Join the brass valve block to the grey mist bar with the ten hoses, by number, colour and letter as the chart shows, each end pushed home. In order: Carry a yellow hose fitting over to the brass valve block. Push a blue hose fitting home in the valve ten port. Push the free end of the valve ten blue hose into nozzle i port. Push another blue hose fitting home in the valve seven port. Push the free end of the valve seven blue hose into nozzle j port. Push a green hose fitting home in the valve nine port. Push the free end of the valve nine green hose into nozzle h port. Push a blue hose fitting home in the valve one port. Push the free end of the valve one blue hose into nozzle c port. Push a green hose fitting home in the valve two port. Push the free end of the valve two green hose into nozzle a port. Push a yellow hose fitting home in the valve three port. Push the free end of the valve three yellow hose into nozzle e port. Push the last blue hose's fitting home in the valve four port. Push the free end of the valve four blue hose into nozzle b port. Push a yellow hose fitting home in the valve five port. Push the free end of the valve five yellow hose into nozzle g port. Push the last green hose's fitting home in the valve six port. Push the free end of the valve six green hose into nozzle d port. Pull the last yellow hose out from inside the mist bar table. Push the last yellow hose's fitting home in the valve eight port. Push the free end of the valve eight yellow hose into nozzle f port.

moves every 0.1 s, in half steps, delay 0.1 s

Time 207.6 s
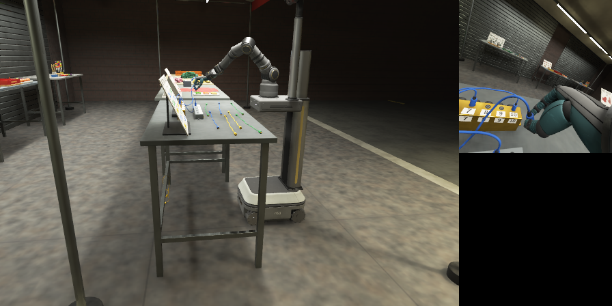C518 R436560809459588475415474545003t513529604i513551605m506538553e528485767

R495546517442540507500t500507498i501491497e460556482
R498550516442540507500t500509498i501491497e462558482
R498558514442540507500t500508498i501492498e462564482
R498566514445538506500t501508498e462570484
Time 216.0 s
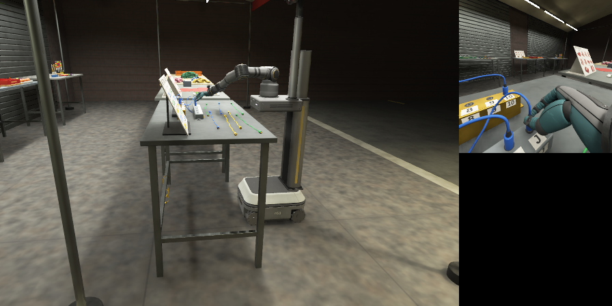C518 R435584812438570466440485579000t517532604i514548605m505537554e518526747

R498506502t499498500i499502500
Rt499497500i500502500e497488506
Rt498493501i499506500m500500501
R498502500502500500500t496491501i499507500m500499504e500500500
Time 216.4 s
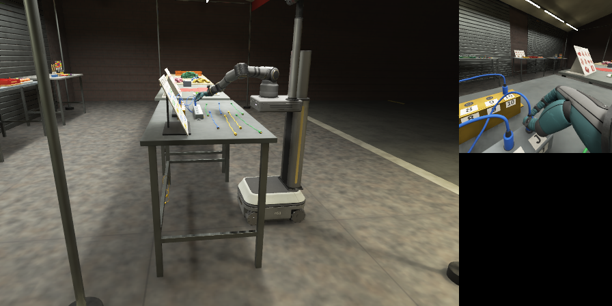C518 R435584812438571466440485579001t517530603i513551605m505537555e518525748

R498496498t495491501i499506500e505516491
Rt497496500i500502500m500500504e508522485
Rt499499500m500500504
Rm500500502
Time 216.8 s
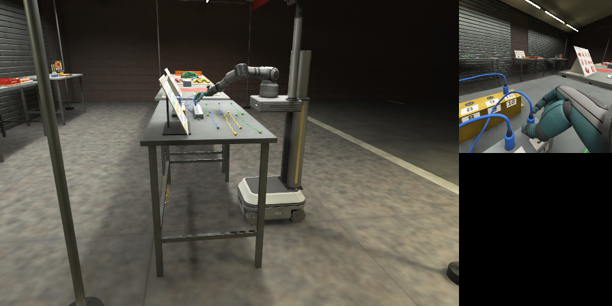C518 R434584812438571466440485578013t513521604i513558605m505536559e518525747

Rm500500502
hold
hold
R500494502t500505500i500496500e497490506
R499490504e497480508
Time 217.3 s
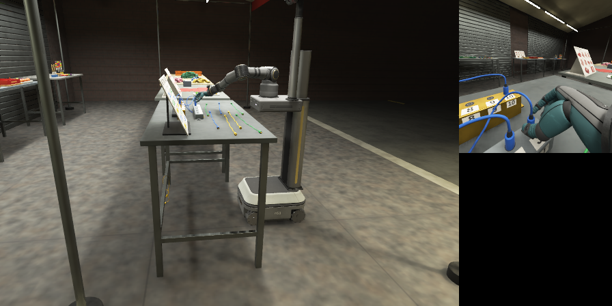C518 R434584812438571466440485578012t513522604i513557605m505536562e518527747

Ri500496500e497480508
Rt500504500i500496500
Rt500504500i500496500
Rt500504500i501496500
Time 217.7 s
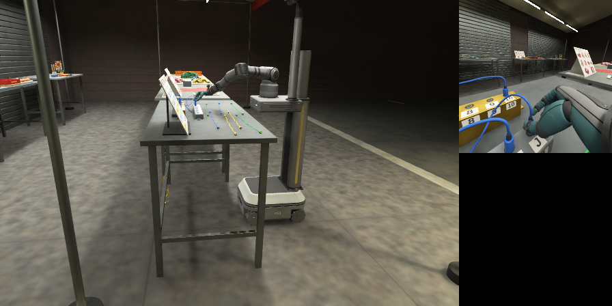C518 R434582812438571466440485578004t513527604i513552605m505536562e518524748

Rt500502500
Rt500503499i500496499m500500499
R500502502t500503499i500497499m500500498
R500504500t500503499i500497499m500500497
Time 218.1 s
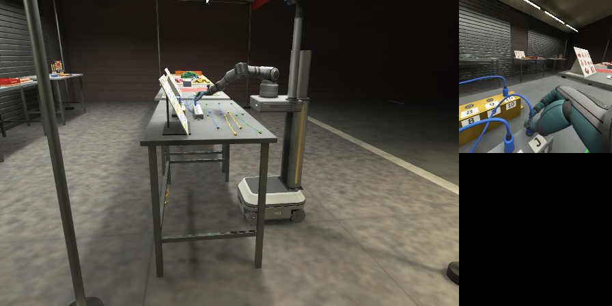C518 R434582812438571466440485578000t513530604i513548605m505536561e518524748

R500508500
R502510500m500500498e501520496
R500510500m500500498
R500508500
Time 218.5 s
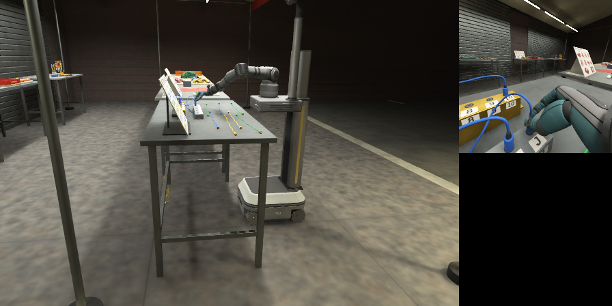C518 R435583812438571466440485578000t514531604i513548605m505536559e518525748

hold
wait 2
R498506500t498506498i501494498
R498508498t499511496i502488496m500500499
R498510498500500498500t499513495i503486494m500500498
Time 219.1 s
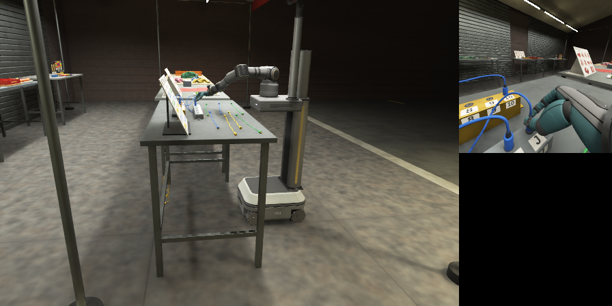C518 R435583812438571466440485578000t515532604i513548605m506536558e518526747

R500512498m500500497
hold
Rm500500498
R498510500m500501498
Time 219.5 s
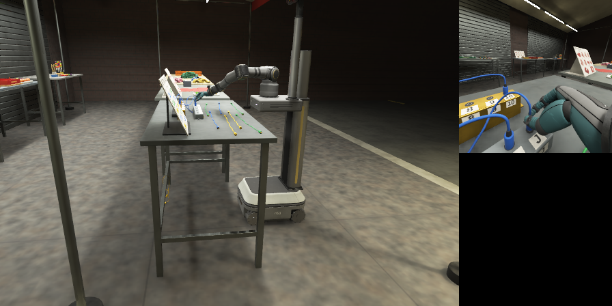C518 R435584812438571466440485579000t517533603i516548605m506537555e518526747

hold
hold
R498508502e497492506
R496506501t497507498i500491497m500500502e495488509
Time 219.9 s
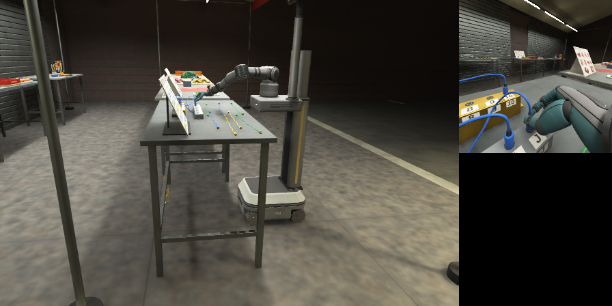C518 R435584812438571466440485579000t517533603i516548605m506538553e518527747

Rt496496500i498501499m500499506e495488509
Rt496490501i498508500
Rt496489501i498509501m500500505
Rt495489501i498509501m500500502e497490506
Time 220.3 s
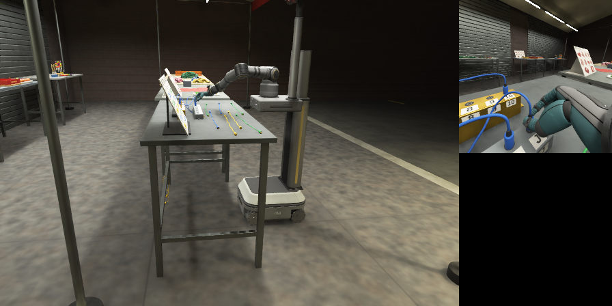C518 R435584812438571466440485578004t515528604i514552604m506536558e518525748

R498496500t498495501i498504501m500500502e500498502
R500494498500498502500t499499500i499501500m500500502e505512491
R500494498i500499500e505518491
Rm500500502e503514494
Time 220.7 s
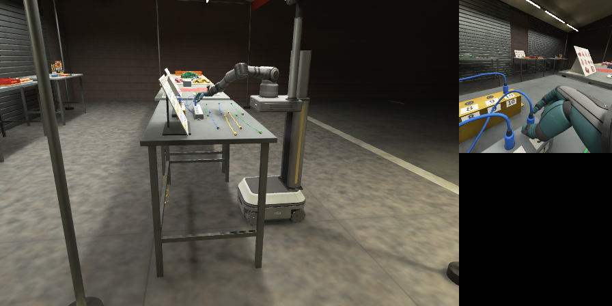C518 R434584812438571466440485578014t512521605i512558606m506537561e518524748

hold
hold
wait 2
R499494504t500504500i500494500
R499490506e497484506
